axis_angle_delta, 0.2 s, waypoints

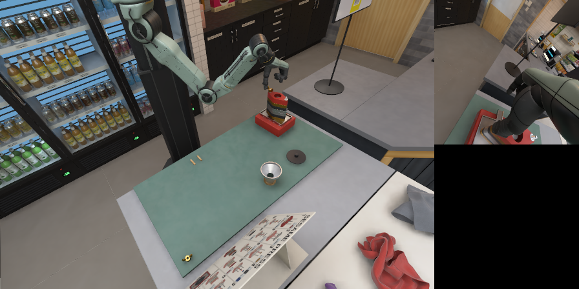R 259 549 1075, 0 0 -100, -25 97 0, 53, tips 20 5 149, 20 103 150, 8 52 89, -13 48 79. Base. Camera 1157 56 1685, -68 12 -72, 27 96 -10

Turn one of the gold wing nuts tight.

position: -0.2 1.8 0.0; rotation: 0.01 0.05 -1.00 2.1; gripper: 4.8; thumb: 0.2 0.6 0.0; middle: 0.0 0.0 -0.1; ring: 0.0 0.1 -0.1
base: 0.0 0.0 0.0
